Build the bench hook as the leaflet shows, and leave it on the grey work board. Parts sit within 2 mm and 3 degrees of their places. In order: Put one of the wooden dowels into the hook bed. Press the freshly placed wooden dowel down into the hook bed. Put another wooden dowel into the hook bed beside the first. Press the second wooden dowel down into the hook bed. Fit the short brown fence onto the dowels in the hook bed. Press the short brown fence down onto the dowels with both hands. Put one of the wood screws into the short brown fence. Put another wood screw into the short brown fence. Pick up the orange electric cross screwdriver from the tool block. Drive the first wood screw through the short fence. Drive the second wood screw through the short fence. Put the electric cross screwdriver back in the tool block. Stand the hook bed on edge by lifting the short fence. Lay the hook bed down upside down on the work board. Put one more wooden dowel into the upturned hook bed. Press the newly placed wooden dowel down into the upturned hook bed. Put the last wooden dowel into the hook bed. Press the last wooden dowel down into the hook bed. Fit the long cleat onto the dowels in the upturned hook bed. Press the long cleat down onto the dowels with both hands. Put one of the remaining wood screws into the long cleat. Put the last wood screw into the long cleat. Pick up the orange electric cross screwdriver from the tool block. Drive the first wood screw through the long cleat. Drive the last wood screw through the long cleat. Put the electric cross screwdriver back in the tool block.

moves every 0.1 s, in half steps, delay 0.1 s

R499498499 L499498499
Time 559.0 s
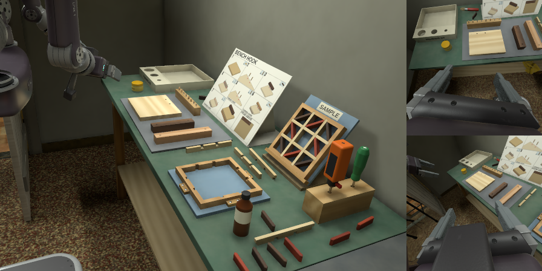C527 R432586504510548587599507485094e420489451 L388600605563571530523520405094e349493566

R499494499 L499494499
R500482497e500482500 L500480497e500482500
R500466497e501466499 L501464499e500466500
R499452499e496454499 L500452500e500456497
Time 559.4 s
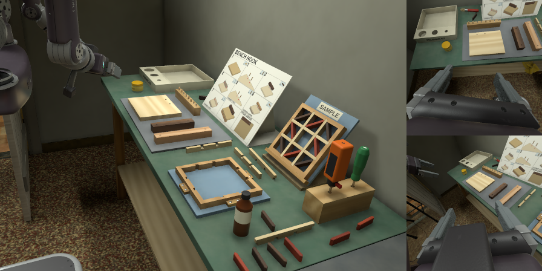C527 R432583504510548587599507485094e419487450 L388597605563571530523520405094e349491565

R499448499e493452499 L499448499e500452494
R500452497e499454499 L499450499e500454497
R500456497e500458500 L500456497e500456500
R500458500e501460501 L500460497e500460503
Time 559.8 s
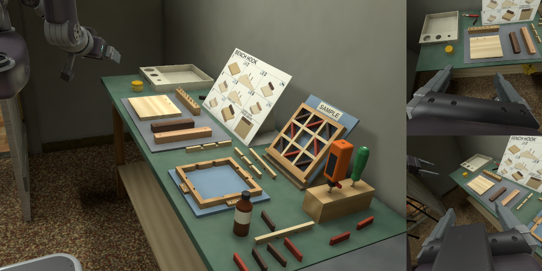C527 R432572504510548587599507485094e418477450 L388586605563571530523520405094e349481564

R500468500e510468504 L499468499e500466508
R500484497e513484503 L499482499e500482508
hold
hold
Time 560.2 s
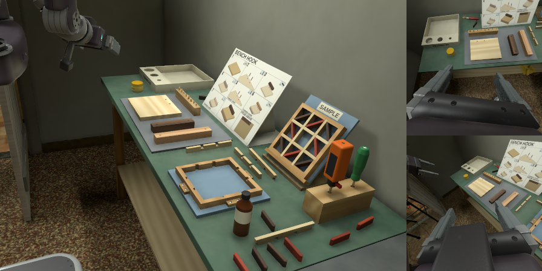C527 R432567504510548587599507485094e420470451 L388581605563572530523520405094e349474566

R499498499
hold
hold
B501503499
B504510496
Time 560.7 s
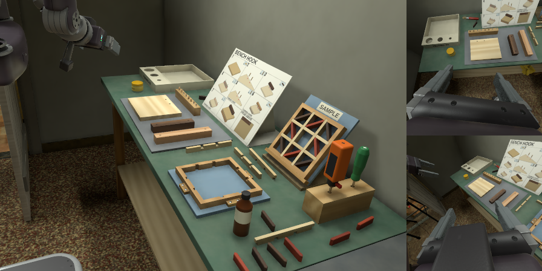C527 R432567504510548587599507485094e420470451 L388581605563572530523520405094e349474566

B507519493
B511527491
L499504510 B514534488
B516541485
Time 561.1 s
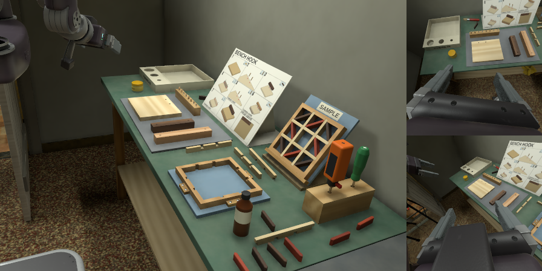C527 R432566509512547587598507483094e419470458 L390580611564571529521521404094e350474574

B518548483
B521553481
B523556480
B524559479
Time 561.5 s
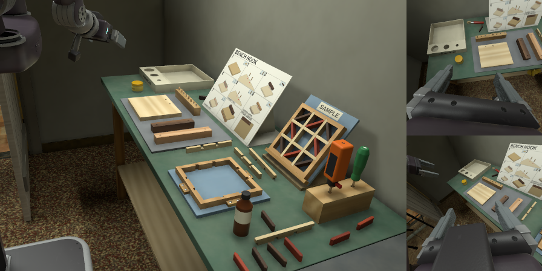C527 R432566528516548586597507478094e416470476 L396580632565571526516520403094e354474596

B525562478
B526564477
B526563477
B525562478
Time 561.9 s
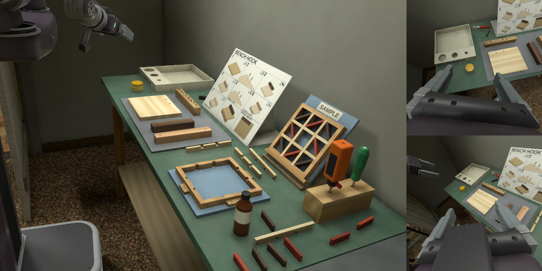C527 R435567552522548585596507471094e415470501 L406581659567571521510520403094e361474625

B523559479
B522556480
B521551481
B519546483
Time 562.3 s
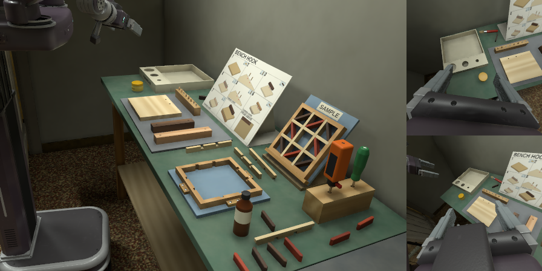C527 R439567576528548583593507465094e416470526 L416581684568572517503520402094e370474652

B516540486
B513533489
B510526491
B507518493
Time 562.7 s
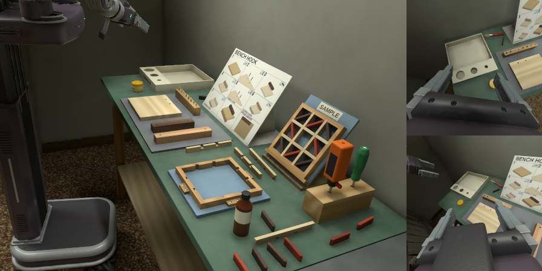C527 R442567592531548582592507461094e417470542 L425581700568572514499520402094e377474671

B503509497
hold
hold
hold
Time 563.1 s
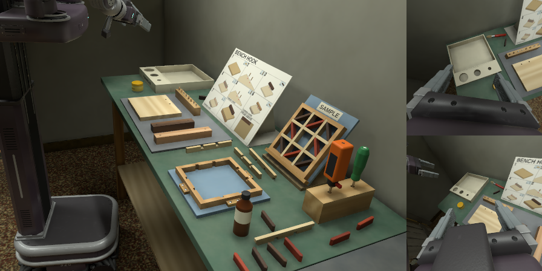C527 R443567596532548582591507460094e417470546 L427581704569572513497520402094e379474676

hold
hold
hold
hold
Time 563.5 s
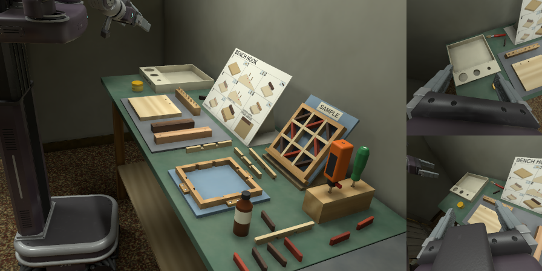C527 R443567595532548582591507460094e417470547 L427581704569572513497520402094e379474676

hold
hold
R501504503497496496460 L506504483498506499481
R504510509495490493460 L514512467497514501500
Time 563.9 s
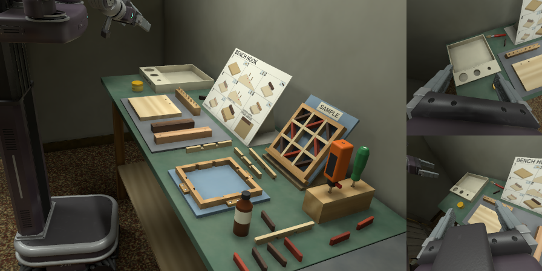C527 R443567595532548582591507460094e417470547 L427581704569571513497520402094e379474676

R509516518493482487460 L527520446495522502500
R512522521490476484465 L536526428492530503500
R513526524489472481500 L539530419492534503500
R514524525487472480500 L539532414490536502500
